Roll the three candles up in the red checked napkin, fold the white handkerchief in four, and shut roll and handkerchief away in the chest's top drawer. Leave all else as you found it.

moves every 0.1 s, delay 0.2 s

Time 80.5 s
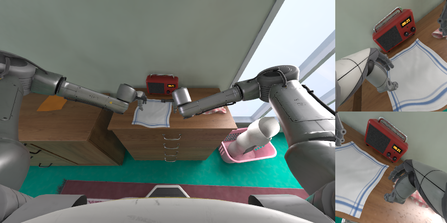C551 R506643377496600500508500600046t513519634i525581635m507582635r489583631e586563331 L454643382504600499492500400046t514480634i524418635m506418635r488418631e385546316 E500550

R485517513501501501500 L489518513501501500500e503510503
R494519508 L495519508500501500500e505513504
R500517504e495507499 L500515505500501500500e505512503
R501512502e496509499 L502510502e504509503
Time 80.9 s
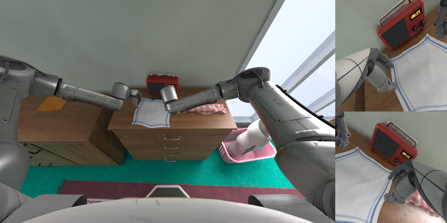C551 R496649384496600500510500599046t513519634i525581635m507582635r489583631e576568333 L446649389504600499490500401046t514480634i524418635m506418635r488418631e385550316 E500550

L501506499e503504502
R502502499 L501502499501500500500
R502501499500501500500
hold
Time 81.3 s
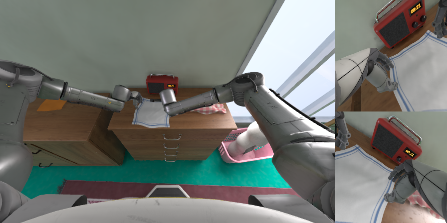C551 R496653385495600501510500599046t513519634i525581635m507582635r489583631e575571332 L446653390505600499489500401046t514480634i524418635m506418635r488418631e385553317 E500550

hold
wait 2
R502500499 L502500499
R503500499
L502500499
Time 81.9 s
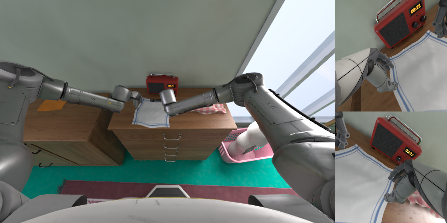C551 R496653385496600500511500599046t513519634i525581635m507582635r489583631e575571332 L446653390505600500489500401046t514480634i524418635m506418635r488418631e385553317 E500550

R501500499
hold
L501500499
R501502499 L501502499
R502505500 L501505499
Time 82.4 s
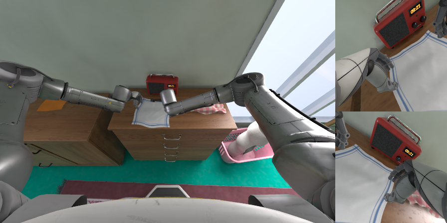C551 R496653385496600500511500599046t513519634i525581635m507582635r489583631e575571332 L446653390505600500489500401046t514480634i524418635m506418635r488418631e386553317 E500550

R502510500 L500510499
R502516500501499500500 L499515500
R501519499 L499518500
R501518499 L500517499
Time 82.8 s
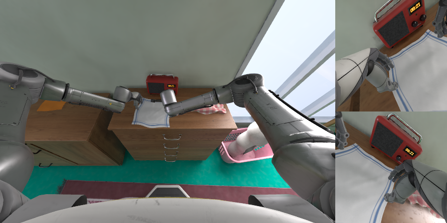C551 R497657385496600501511500599046t513519634i525581635m507582635r489583631e575574332 L446657391505600499489500401046t514480634i524418635m506418635r488418631e386557317 E500550

R501515499500500500500 L500515499
R501513499 L500513499
R501511499 L501510499
R501507499e497500500 L501507499
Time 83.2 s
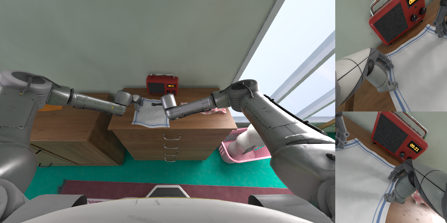C551 R497663386496600501510500599046t513519634i525581635m507582635r489583631e574579330 L446663391505600499489500401046t514480634i524418635m506418635r488418631e387562317 E500550

R501504499t500501500 L501504499
L501504498
Rm500500501 Lm500500501
hold
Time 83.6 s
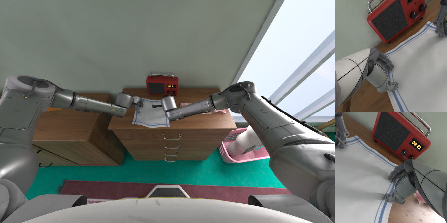C551 R497665386496600501510500599046t513519634i525581635m507582635r489583631e573579331 L446665391504600500489501401046t514480634i524418635m506418635r488418631e387564317 E500550

hold
Rt501504500i500497500m500498501r500497500 Lt500497500i501503500m500502501r500503500
Rt501505500i500495500m500496500r500495500 L501505498t501496500i501505500m500504500r500505500
Rt501505500m500495500r500495500 Lt501495500r500505500
Rt501505500i500495500m500495500r500495500 Li500505500m500504500r500505500
Ri500495500m500496500r500495500 Lt501496500i500505500m500504501r500505500
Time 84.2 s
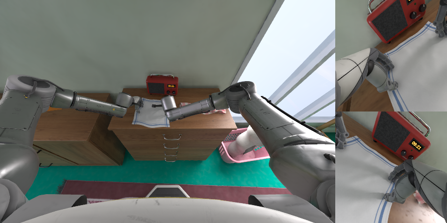C551 R497665386496600501510499599041t514521634i525577635m507579635r489579631e573579331 L446665392504600500489501401041t514479634i525422635m506421635r488422631e387564317 E500550

Rt501505500i500495500m500496500r500495500 Lt501496500i500505500m500504501r500505500
Rt501505500i500495500m500496500r500495500 Lt501495500i500505500m500504501r500505500
Rt501506500i500495500m500496500r500495500 Lt501495500i500505500m500504500r500505500
Rt501506500i500495500m500496501r500495500 Lt501495500i500505500m500504500r500505500
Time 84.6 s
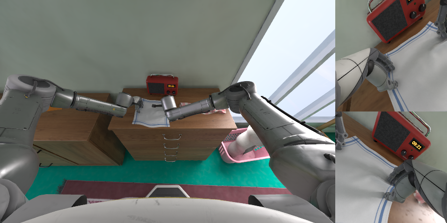C551 R497665386496600500510500599032t514523634i525571635m507573635r489572631e573579331 L446665392504600500489500401032t514476634i525429635m506427635r488429631e387564318 E500550

Rt501507500i500495500m500496501r500495500 L500505499t501495500i500505500m500504501r500505500
R501504500t501507500i500495500m500495500r500495500 Lt501494500i500505500m500504501r500505500
Rt501507500i500495500m500495500r500495500 Lt501494500i500505500m500504501r500505500
R501504499t501507500i500495500m500495500r500495500 Lt501494500i500505500m500504500r500506500
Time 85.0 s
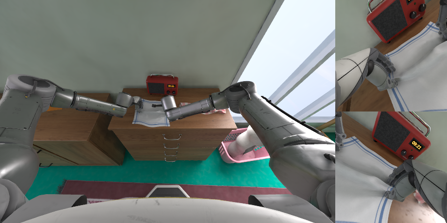C551 R497665386496600501510500599022t515528635i525565635m507568635r489566631e573579331 L446665392504600500489500401024t515473634i525435635m506431635r488435632e387564318 E500550

Rt501507500i500495500m500495500r500495500 Lt501494500i500505500m500504500r500506500
Rt501507500i500494500m500495500r500495500 Lt501493500i499506500m500504500r500506500
Rt501508500i500494500m500495500r500495500 Lt501492500i499506500m500504501r500506500
R501504500t501508499i500494499m500495500r500495500 L501505500t501492499i500506499m500504500r500506500
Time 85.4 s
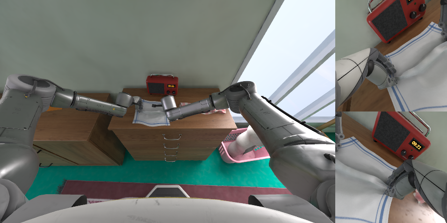C551 R497665386496600501510500599010t516534635i525559636m507561635r489560631e573579331 L446665392504600499489500401014t515469635i525441636m506437635r488442632e387564318 E500550

Rt501504499i500495499m500495500r500495500 Lt502491499i500506499m500505500
Rm500494500r500496500 L501504499t501492499m500505500
Rt501505499i499498499m500496499 Lt500498499m500505500
Rt502519494i498492497m499496497 L500505498m500505500
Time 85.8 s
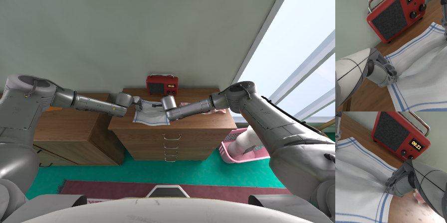C551 R497665386496600501510500599002t516537635i526554636m507556636r489553632e573579331 L446665392504600499489500401002t516463635i525447635m506442635r488448632e387564318 E500550

Rt504535486i496485493m499492495r500499500 Lt501489497i499504498m500502499
R501503498t506545477i494478489m499488493 Lt503473491i497511495m500504497
R501504498t506543478i494477488 L500506498t505459482i494518491m499508495
Rt506542478 Lt506456478i493520489m499511494
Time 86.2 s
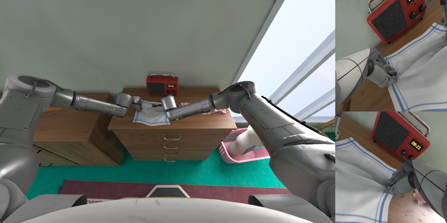C551 R497665386496600501510499599000t517540635i523554635m507556636r489552632e573579331 L446665392505600500489500401001t516464635i525450634m506445635r488449632e387564317 E500550

Rt506542478 Lt506457478i492519490
Rt506542478 Lt506459479i492521489
Rt506543478m496486493 Lt505459479i492522488
Rt506543478 Lt505459479
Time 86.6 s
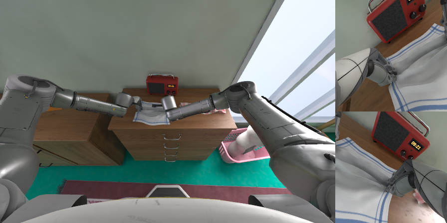C551 R497665386496600501510499599000t517541635i525553635m510557636r489551632e573579331 L446665392505600500489500401000t517459634i526447635m505448633r488449632e387564318 E500550

Rt506543478 Lt505459479
Rt506543478 Lt505460479
Rt506543478 Lt505460479m500509496
Rt506543477 Lt505460479
Rt506543477m495485492 Lt505460479
R500503499t506543477 L500504499t505460478m500509495
R500501499t506543477 L500502499t505460478
R500497499t506543477 L500498499t505460479
R501491499t506543477 L501492499t505460479
R501485499t506543477 L501486498t505461479
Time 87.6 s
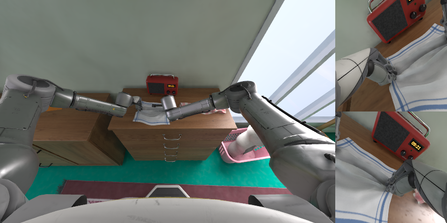C551 R497664386496600501510500599000t517541635i526553635m510557636r489551632e573578331 L446664391505600499489500401000t517458634i526447635m507447634r488449632e387564317 E500550

R501481498t506543477 L500482498t505464480
R501483498t506543477 L501483498t505464480
R501488499t506543477 L501488499t505464480
R501495499t506543477 L501495499t505464480
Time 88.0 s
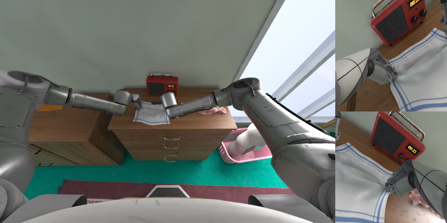C551 R497657386496600501510499599000t517541635i526553635m510557636r489551632e575574331 L446658391505600500489500401000t518454633i526450634m507445635r488449632e385558316 E500550

Rt506543477 Lt505464480
Rt506543477 L501500499t505464480
R501500499t506542477 Lt505464480
Rt506542477 Lt505464480
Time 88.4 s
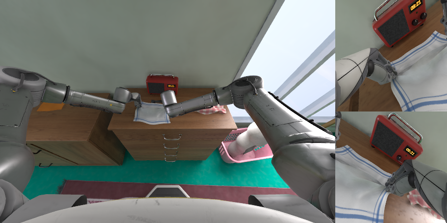C551 R497655385496600501510500599000t517541635i526553635m510557636r489551632e576573331 L446656391505600500489500401000t518454633i526449635m507445635r488449632e385557316 E500550

Rt506543477 Lt505464480
Rt506543477 Lt505464480
Rt506543477 Lt505464480
Rt506542477 Lt505464480
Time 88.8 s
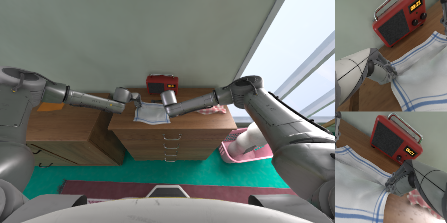C551 R497655386496600501510500599000t517541635i526553635m510557636r489551632e576573332 L446656391505600500489500401000t518454633i526449635m507445635r488449632e385557316 E500550

Rt506542477 Lt505464480
R501499498t506543477 L501499498t505464480
R500496497t506543477e499493502 L501495497t505464480
R500491494t506542477e500489503 L500489494t505464480
R500484490499500500500t506542477 L500482490499500501500t505464480e498477499
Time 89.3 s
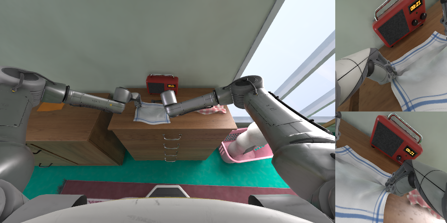C551 R497654385496600501510500599000t517541635i526553635m510557636r489551632e576572332 L446655390505600500489500401000t518454633i526449635m507445635r488449632e385556316 E500550

R500476486t506543477 L499475485498500501500t505464480e496470497
R499471480498500501500t506543477 L499469480498500501500t505464480e493468494
R498469475497500500500t506542477 L498468475497500501500t505464480e491467491
R497471471496500500500t506542477 L497471471496500501500t505464480e490468489
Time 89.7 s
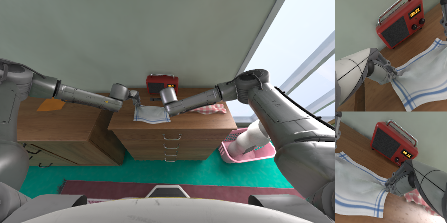C551 R496644379495600500510501599000t517541635i526553635m510557636r489551632e579565332 L445645385504600498489499401000t518454633i526449635m507445635r488449632e381546313 E500550

R497476468496500500500t506542477 L497476467496500501500t505464480e489472487
R497482464496500500500t506542477 L497481464496500500500t505464480e488476485
R497486463495500500500t506542477 L497486463495500500500t505464480e490480486
R497492466494500500500t506542477 L497493466494500501500t505464480e492484489
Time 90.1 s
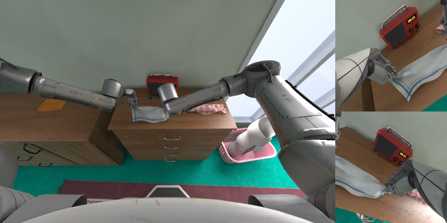C551 R495634366495600495510506599000t517541635i526553635m510557636r489551632e581559333 L444634372504600494490494401000t518454633i526449635m507445635r488449632e376536307 E500550

R498499474493500500500t506542477 L498499474494500501500t505464480e498487495
R499507485492500501500t506542477 L499507485492500502500t505464480
R501514497490500501500t506542477 L501513497490500502500t505465480i492521489
R503519509489500501500t506542477 L502520508488501502500t505465480
